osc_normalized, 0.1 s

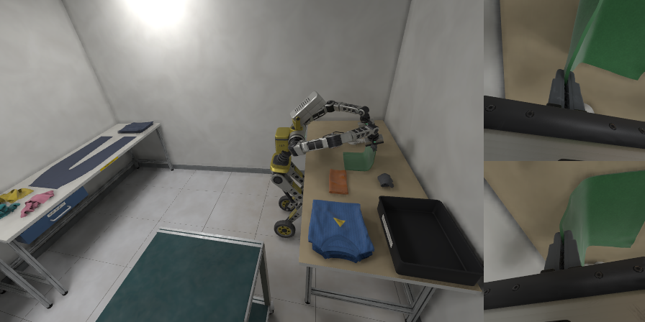R 594 -110 992, 28 31 -91, -96 0 -29, 3. L 595 131 985, 30 -6 -95, -95 0 -30, 3. Base. Camera 147 -1687 1913, -29 79 -54, 96 26 -13

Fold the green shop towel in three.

[0.042, -0.001, -0.042, 0.000, -0.023, 0.000, 0.97, 0.045, -0.002, -0.043, -0.001, -0.016, 0.000, 0.97, 0.000, 0.000, 0.000]
